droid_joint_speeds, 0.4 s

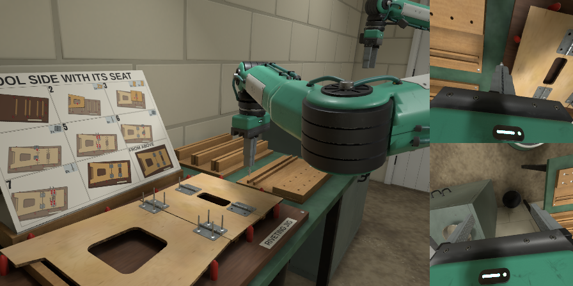R joints 142 64 -118 115 -63 99 -132, 458 -344 320, 0 0 -100, 0 100 0, 110. L joints 73 55 -72 103 82 -96 46, 579 315 82, 0 0 -100, 1 100 0, 1. Torso joints 577. Base. Camera 218 972 338, 56 -78 -27, -81 -59 4

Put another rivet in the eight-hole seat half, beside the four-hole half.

[0.00, 0.00, 0.00, 0.00, 0.00, 0.00, 0.00, 0.00, 0.00, 0.11, 0.06, -0.51, -0.02, 0.04, -0.62, 1.00, 0.000, 0.000, 0.000, 0.000]
